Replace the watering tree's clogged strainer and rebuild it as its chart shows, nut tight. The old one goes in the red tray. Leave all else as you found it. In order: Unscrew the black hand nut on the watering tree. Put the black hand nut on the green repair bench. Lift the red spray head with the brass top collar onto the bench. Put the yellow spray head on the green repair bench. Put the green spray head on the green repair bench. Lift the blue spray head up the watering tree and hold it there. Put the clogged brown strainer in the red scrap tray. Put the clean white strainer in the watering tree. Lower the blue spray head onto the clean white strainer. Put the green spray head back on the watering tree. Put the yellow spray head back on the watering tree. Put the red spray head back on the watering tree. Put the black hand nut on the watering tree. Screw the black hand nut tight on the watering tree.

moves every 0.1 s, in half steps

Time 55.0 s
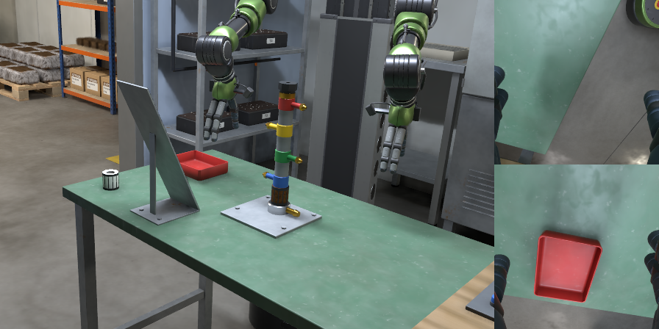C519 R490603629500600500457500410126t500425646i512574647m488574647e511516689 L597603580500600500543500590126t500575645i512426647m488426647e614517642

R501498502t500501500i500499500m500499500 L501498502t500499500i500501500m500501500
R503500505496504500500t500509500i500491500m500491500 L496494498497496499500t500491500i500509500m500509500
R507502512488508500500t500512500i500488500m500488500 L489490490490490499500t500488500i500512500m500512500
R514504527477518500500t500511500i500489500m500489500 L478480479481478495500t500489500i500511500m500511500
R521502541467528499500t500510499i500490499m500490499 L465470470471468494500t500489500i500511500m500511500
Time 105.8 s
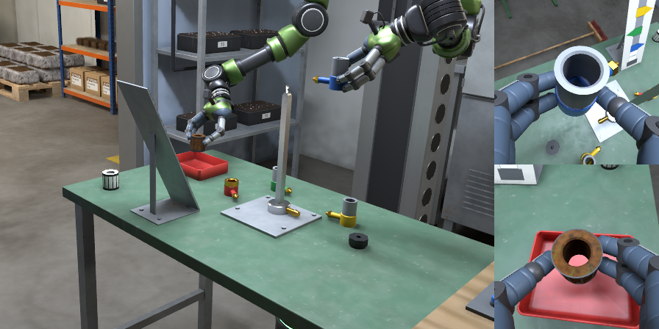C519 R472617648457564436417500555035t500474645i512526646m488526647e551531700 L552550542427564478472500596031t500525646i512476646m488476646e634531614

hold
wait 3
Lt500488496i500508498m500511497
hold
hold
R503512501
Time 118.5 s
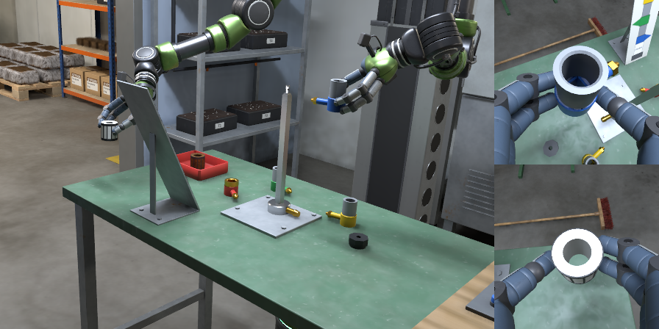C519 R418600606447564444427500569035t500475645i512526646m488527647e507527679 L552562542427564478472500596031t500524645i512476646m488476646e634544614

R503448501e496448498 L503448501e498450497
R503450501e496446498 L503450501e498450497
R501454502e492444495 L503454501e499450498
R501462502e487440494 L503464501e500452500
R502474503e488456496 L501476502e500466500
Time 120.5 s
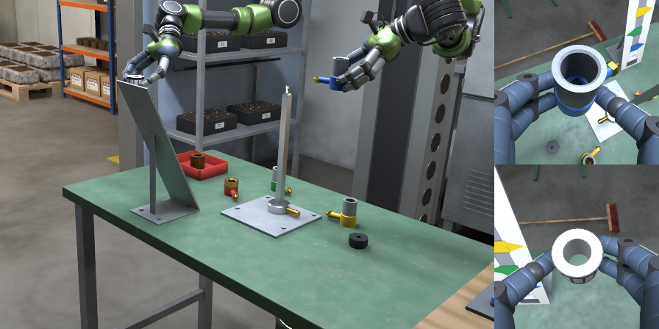C519 R439567600451565442424499564035t500475645i512526646m488527647e527525684 L552550542427564478472500596031t500524645i512476647m488475647e634531614

R629458466500490500500
R627460467498488501500
R627460467498488501500t500511497i500491498m500489497
R628458468500488500500
R630460467500488500500
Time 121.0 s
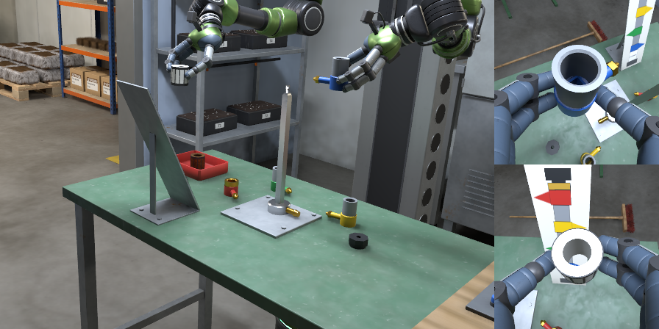C519 R467558592455565439419499558035t500475645i512526646m488527647e544530690 L552550542427564478472500596031t500524645i512476647m488475647e634531614

R630460467499488498500
R627460467499490498500
R627460467499490498500
R627462467500488500500
R630468467500486500500
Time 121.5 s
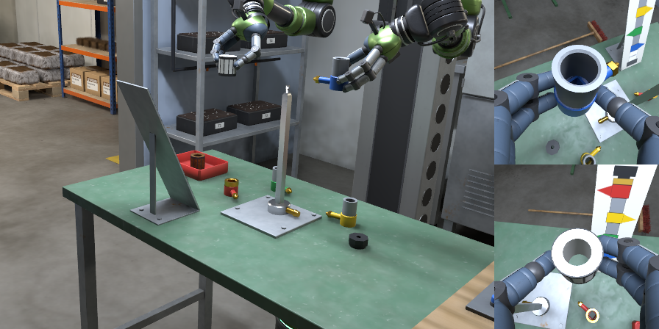C519 R496550584461565435414499551035t500475645i512526646m488527647e554531696 L552550542427564478472500596031t500524645i512476647m488475647e634531614

R630474467500482500500
R628486468500478500500
R627498469499474498500 Lt500488496i500509497m500512496
R613508473499474498500
R585508478499478498500
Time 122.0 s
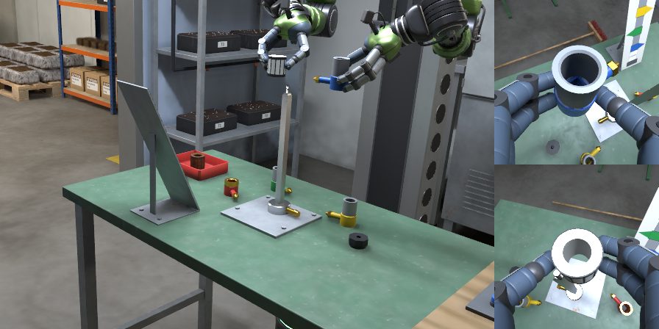C519 R523548577472565430407499536035t500475645i512526646m488527647e557532699 L552550542427564478472500596031t500524645i512476647m488475646e634531614

R555508487500486500500
R527504495500492500500
hold
hold
hold
hold
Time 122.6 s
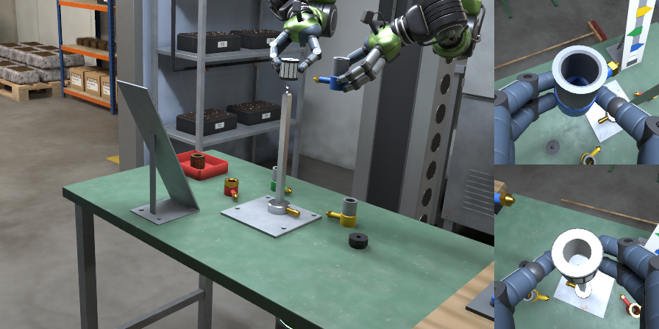C519 R528549576476566429405499532035t500475645i512526646m488527647e558532699 L552550542427564478472500596031t500524645i512476647m488475646e634531614

hold
R499498503
hold
hold
R499498503
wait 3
R501508502
R502520503
R502530503
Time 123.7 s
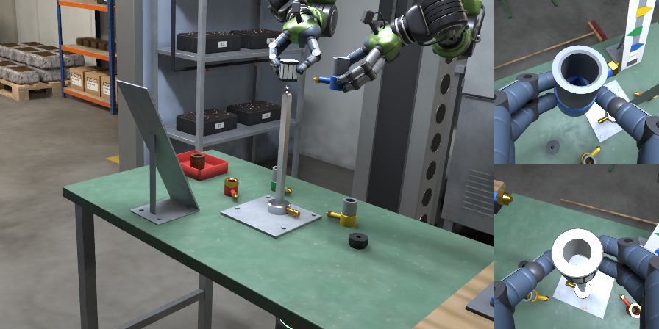C519 R528551576475565429405499532035t500475645i512526646m488527647e558532699 L552550542427564478472500596031t500524645i512476647m488475646e634531614

R502534503
R499536503
R499536503
R499536503
R501538502 L500498504
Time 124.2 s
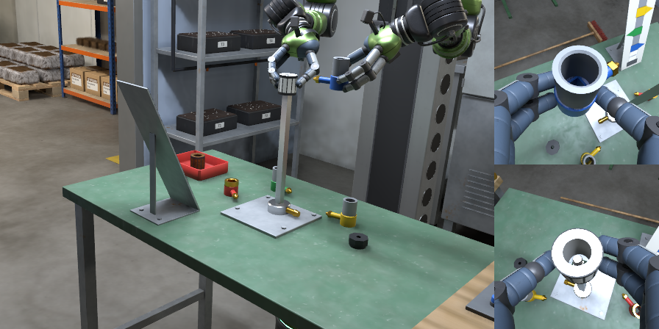C519 R528559576476566429405499532035t500475645i512526646m488527647e558532700 L552550542427564478472500596031t500524645i512476647m488475646e634531614

R502550503 L495500510500502500500
R502566503 L488500522500504500500
R501588502 L479500534500506500500
R499604503 L470500547500508500500
R499612503 L462502556500510500500
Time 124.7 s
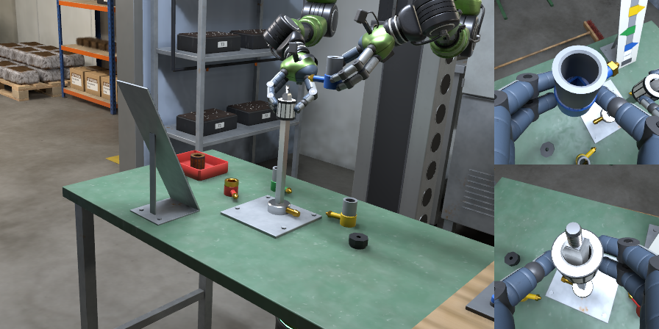C519 R528575575476566429405499532035t500475645i512526646m488527646e558532701 L549550547426564481475500597031t500524645i512476647m488475646e634531616

R500616504 L455502565501510502500
R502616503 L451502572501512502500
R502618503 L450502575501512502500
R502616503 L450502575500512500500
R500616504 L452502571500512500500
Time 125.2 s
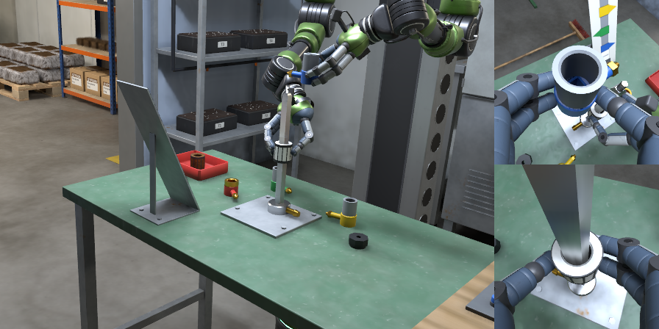C519 R528602576476565428405499532035t500475645i512526646m488527646e556531695 L538551562425564487483500599031t500524645i512476647m488475646e635531619

R499612503 L455502565500512500500
R499608503 L462502556501510502500
R502586503 L470500547501508502500
R502560503 L479500534
R502536503 L489498521498504501500
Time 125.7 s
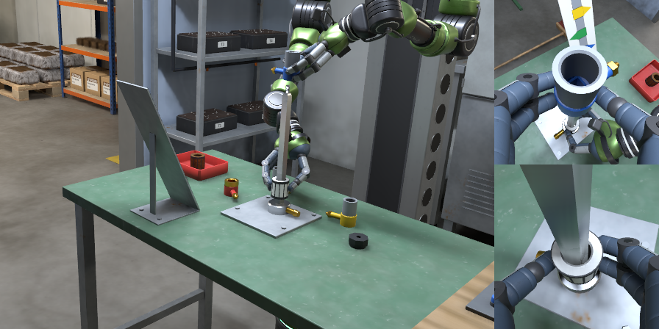C519 R528623576475565428405499532035t500475645i512526646m488527646e550529681 L529552574424564492490499599031t500524645i512476647m488475646e634531620

R502520503t500508498i500493498m500491497
R502510503t500503499i500498499m500497499 L500498504
Rt500499500i500501500m500501500
Rt500498500i500502500m500502500
Rt500497500i500504500m500504500
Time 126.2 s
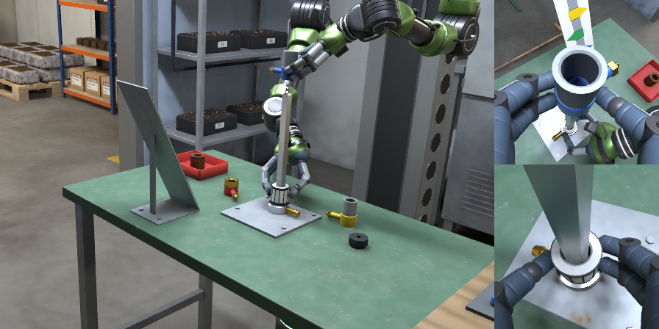C519 R528626576475565428405499532039t500472645i512528646m488528646e549528678 L529552575423564493491500600031t500524645i512476647m488475646e634531621

Rt500496500i500505500m500505500
Rt500488500i500511500m500510500
hold
hold
hold
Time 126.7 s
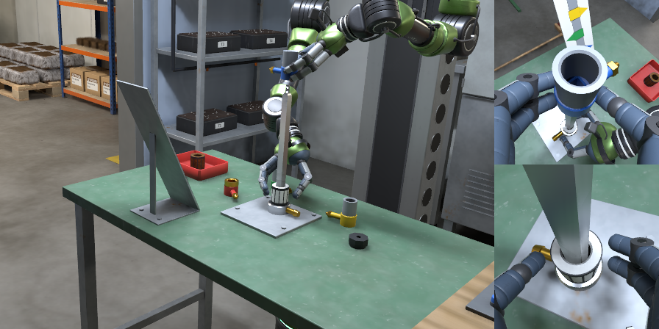C519 R528626576476566429405499532061t500460645i512539646m488538646e549528678 L529552575423564493491500600031t500524645i512476647m488475646e634531620

hold
R503494512
R510488527
R517478551
R520468570500500500500t500503500i500497500m500498500
R518462587500498500500t500504500m500497500
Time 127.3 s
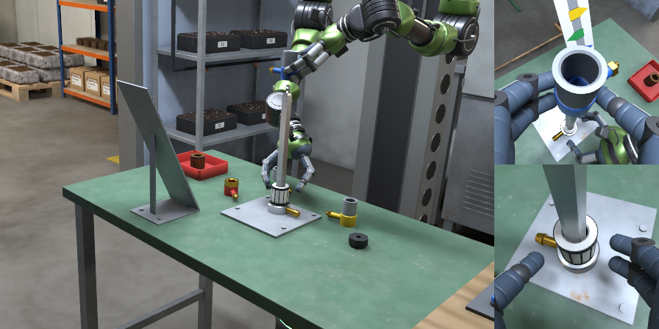C519 R530623583476566429405499532061t500460645i512539646m488538646e554531690 L529552575423564493491500600031t500524645i512476647m488475646e634531621

R513458598502496499500t500503500m500498500
R505460605504494500500t500504500i500497500m500496500
R500466610504492500500t500500501i500499500m500499500
R498482616506490499500
R498500616506488499500t500499500m500501500
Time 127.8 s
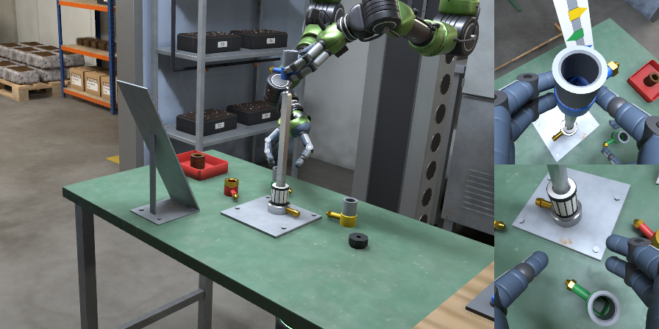C519 R532615606480568430404499527055t500463646i512535646m488535646e565531711 L529552575423564493491500600031t500524645i512476647m488475646e634531620

R496524608508488498500
R496540594506488499500
R495544569506490499500
R497536544
R497520523502496499500
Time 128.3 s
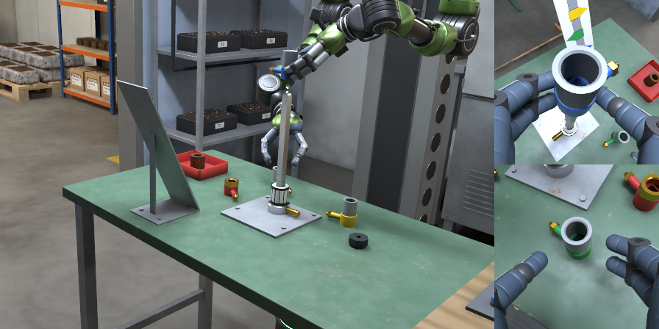C519 R531623625487572431402500519055t500463645i512535646m488536646e572530712 L529552575423564493491500600031t500524645i512476647m488475646e634531620

hold
hold
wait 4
L503500501
hold
hold
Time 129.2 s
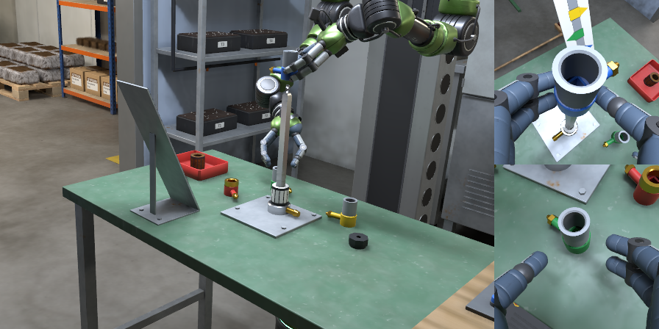C519 R531624626488572431402500518055t500463645i512535646m488536646e572530712 L529552575424564493491500600031t500524645i512476647m488475646e634531620

L503498501
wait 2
R501512490500502500500 L500508500
R498528478 L500518500500502500500
R495544461500504500500 L500528500
R493554455501506502500t500504500i500497500m500496500 L500532500500504500500
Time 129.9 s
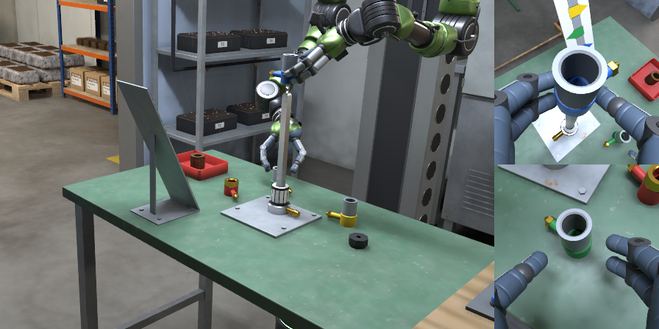C519 R530628623487572432402500519055t500463645i512535646m488536646e567531709 L529555575423564493491500600031t500524645i512476647m488475646e634531620

R494548459t500503500i500498500m500498500 L501536502
R497534472i500497500m500497500 L501536502
R498516485t500509500i500490500m500490500 L504536502
Rt500512500i500488500m500488500 L504538502
Rt500512500i500488500m500488500 L504548502
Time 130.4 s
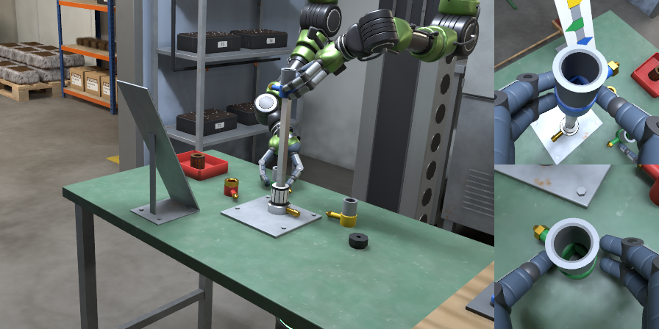C519 R529635616485572432402499521038t500472645i512527646m488527646e560532702 L529563575423564495493500600031t500524645i512476646m488476646e634531621

Rt500503500i500498500m500498500 L501564502
Rt500506498i500496499m500496499 L500584500
Rt500511496i500493497m500492497 L502602499
Rt500512496i500491497m500490497 L503612501
R501496502t500513496i500490497m500488497 L503616501
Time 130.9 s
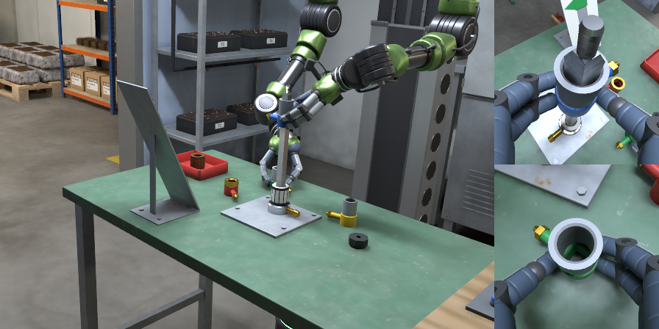C519 R529635617485572432402499521031t500476645i512524646m488525646e560532702 L528582575423564495493500600031t500525645i512476646m488476646e633531619

R501482502 L503616501i500507498
R503460501 L503616501
R502424499m500489497 L503612501
R501392497 L503606501
R501372494 L503584501
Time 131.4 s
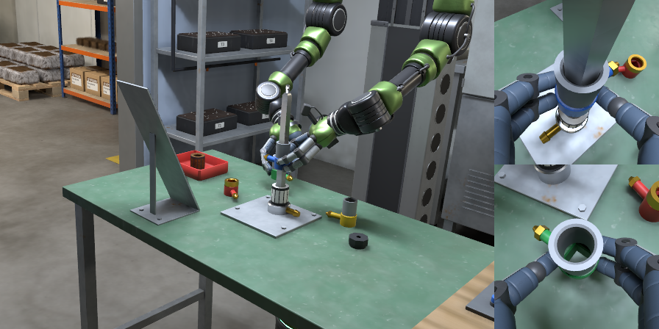C519 R529624616485572432402499521031t500476645i512524646m488525646e566531709 L528608575423564495493500600031t500525645i512476646m488476646e626530613

R501364490499498498500 L503560501
R501360483 L503536501
R500360477500496500500 L501520502t500490498i500505499m500508498
R500362469498496501500 L501510502t500497499i500502499m500503499
R499364463498494501500 Lt500501500i500499500m500499500
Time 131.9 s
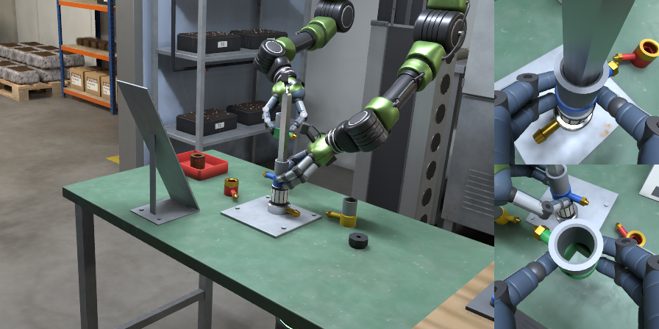C519 R529593612486572432402499519031t500476645i512524646m488525646e572529717 L528617575423564494493500600032t500525645i512476646m488475646e621529608

R500366458498492501500 Lt500502500i500498500m500498500
R498366454500492500500 L504498502t500503500i500497500m500497500
R499366452499492498500 L515494502t500504500i500496500m500496500
R498370447499492498500 L530488503t500510500i500490500m500490500
R498382436498490501500 L556478503500498500500m500492500
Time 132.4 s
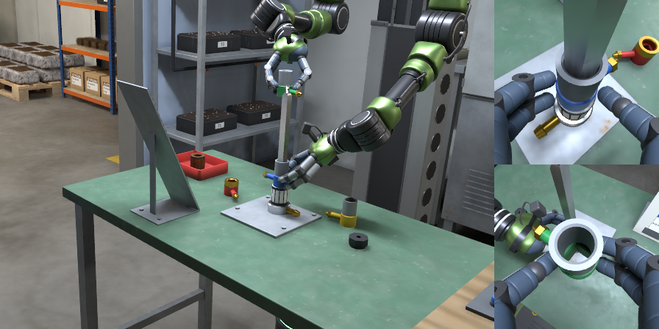C519 R528564602491572432401500514031t500476645i512524646m488525646e567530712 L531617575423564494493500600042t500530645i512471646m488470646e623529609

R499400421498488501500 L578470504
R498434401498488501500 L596466500501496497500
R498466389500486500500 L605468492501492497500
R497492403500488500500 L613476482501488494500
R498502428 L617488477501486494500
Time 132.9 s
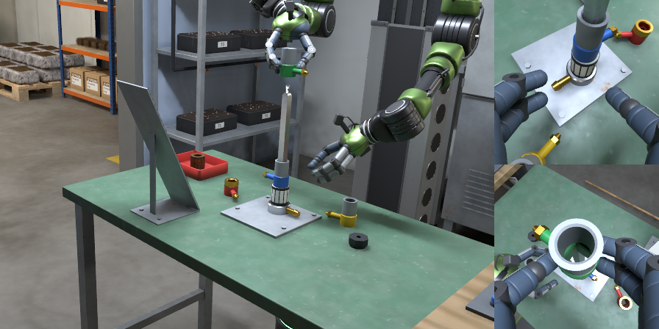C519 R528550581497572431400499504031t500476645i512524646m488525646e554531693 L551610573425566492488499599055t500537645i512465646m488465646e637532623

R499504463497496499500 L616508476502484492500
L613530478501482490500
L600552479501482490500
R502498503500500500500 L585564481500482493500
L561562484500486493500
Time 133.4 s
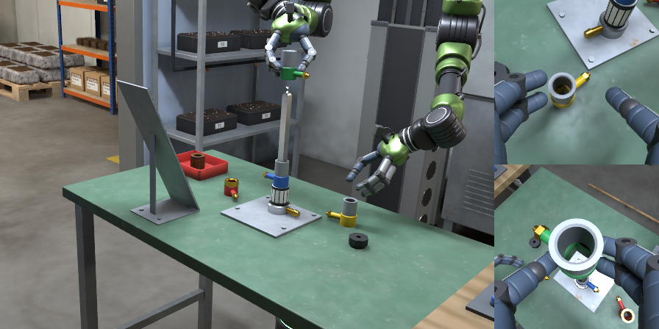C519 R528551576498572430400500502031t500476645i512524646m488525646e552531689 L575617568431570483476499597055t500537645i512465646m488465646e640531629

L540548489501490494500
L520526495
hold
hold
hold
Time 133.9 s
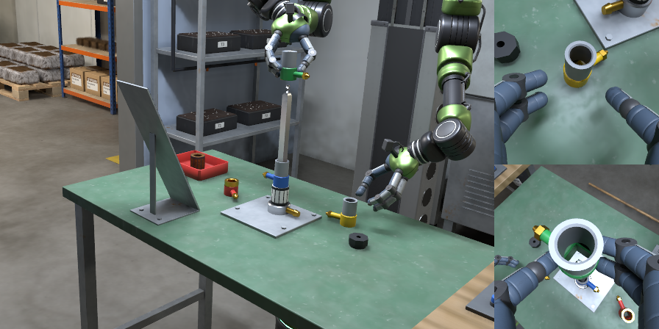C519 R528551576498572431400500502031t500476645i512524646m488525646e552531689 L580624566433572481472499596055t500537645i512465646m488465646e639532627

hold
R501508502500502500500 L489512497
R500518500501504502500 L477528493
R500528500 L460544489
R500530500500504500500 L454552486t500496500i500503500m500503500
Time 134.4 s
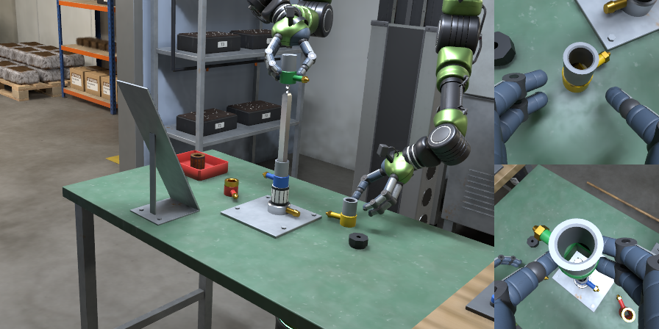C519 R528554576497572431400499504031t500476645i512524646m488525646e552531689 L576628565433572481472499596055t500537645i512465646m488465646e637532621

R501532502500502500500 L459548490t500497500i500502500m500502500
R502534503 L470534493i500503500m500503500
R502534503 Lt500491500i500510500m500510500
R502534503 L496506500t500488500i500512500m500511500
R500540504 Lt500488500i500512500m500512500
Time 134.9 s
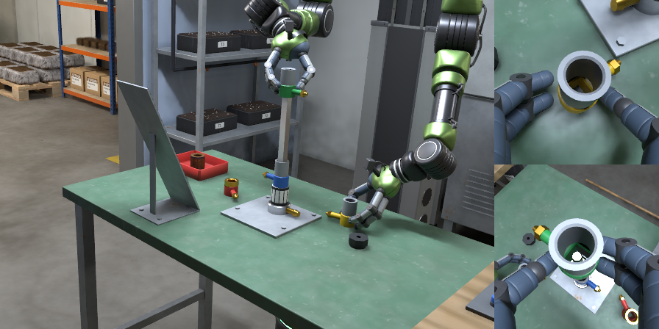C519 R528562575496572431400499505031t500476645i512524646m488525646e553531691 L570635563433572481472499596038t500528645i512473646m488473646e633530610

R500550504 Lt500498500i500501500m500501500
R499572503 Lt500495498i500504499m500504499
R501590502 Lt500490496i500507497m500507497
R499604503 Lt500489496i500509497m500508498
R499608503 L501496502t500489497i500510498m500509498
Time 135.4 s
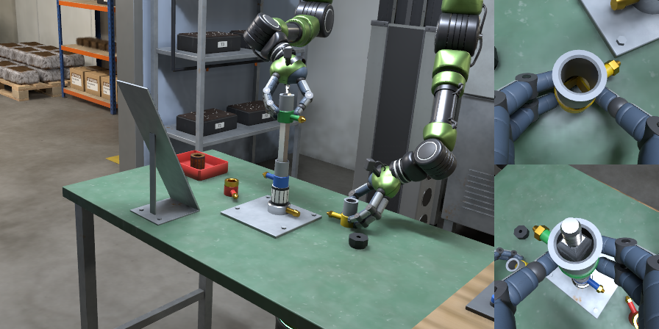C519 R528578575496572431400499505031t500476645i512524646m488525646e553531691 L570635563433572481472499596032t500524645i512475646m488476646e633530610

R499604503 L501482502t500492498i500508498m500508499
R502596503 L501464502m500507499
R500574504 L498434501t500493498
R500552504 L498406504498502501500
R499528503 L493384504t500491498i500509498m500508498
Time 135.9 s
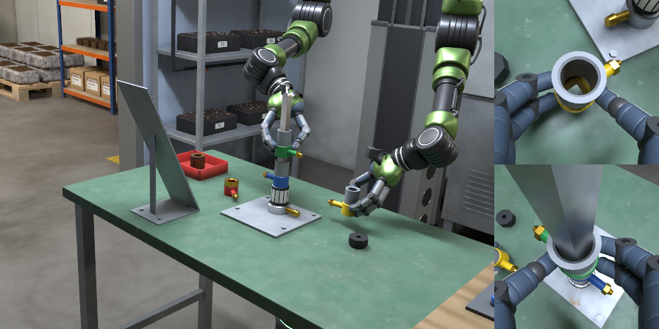C519 R528598575496572431400499505031t500476645i512524646m488525646e551530687 L570626563433572481472499596032t500524645i512475646m488476647e637531620

R501518502t500509498i500493499m500491498 L491374505t500490497m500509497
Rt500503499i500498499m500497499 L487372506500502500500t500488497i500510497m500510497
Rt500499500i500501500m500501500 L481372507500504500500
Rt500498500i500502500m500502500 L475372508
R500500504t500497500i500503500m500503500 L467374508499506503500
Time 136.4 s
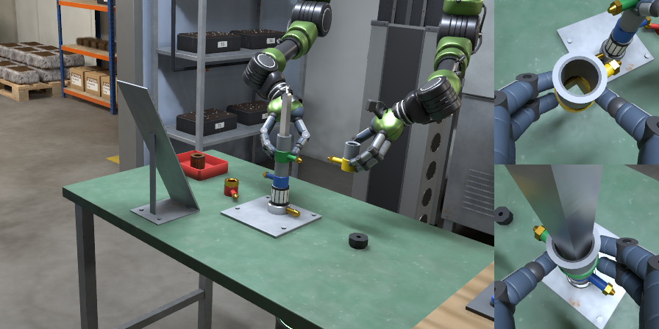C519 R528600575496572431400499505034t500474645i512525646m488526647e551530686 L568601564433572482473500596031t500524645i512476646m488476646e642531633

R500494516t500496500i500504500m500504500 L462376511501506502500
R503488531t500490500i500510500m500509500 L458378512501508502500
R503482550 L455380514501508502500
R499480567500504500500 L453380515499508503500
R485498575500512500500 L451382516498508501500
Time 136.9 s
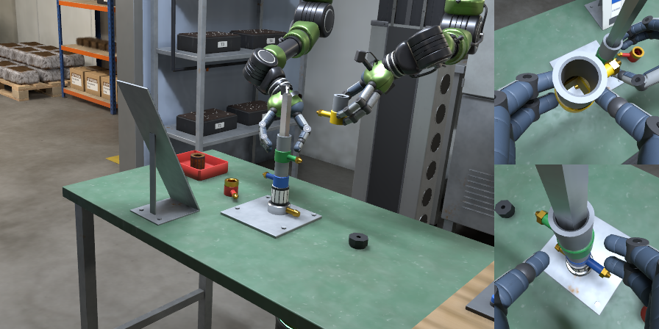C519 R528598583496572431400499505053t500464645i512535646m488534647e554531693 L557571567432572486479499598031t500524645i512476646m488476646e643531632

R468522578500522500500 L447386516498510501500
R453550576498532501500 L433402520500510500500
R442566573498538501500 L418422522501512502500
R436576572500542500500 L404454526501514502500
R432578570500542500500 L400480528501514502500
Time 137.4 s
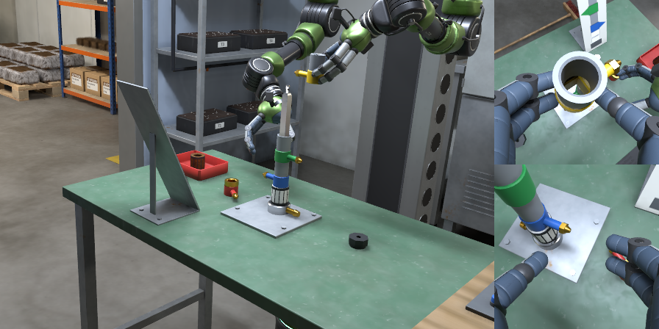C519 R517608599480572434404500528055t500464645i512536646m488535647e560532703 L541551571431572491487500599031t500524645i512476646m488476646e637532622

R435576570500542500500 L417498525500510500500
R439570565500538500500 L442502519500508500500
R454554552500532500500 L470502512
R468538536501522502500
R485520518501512502500
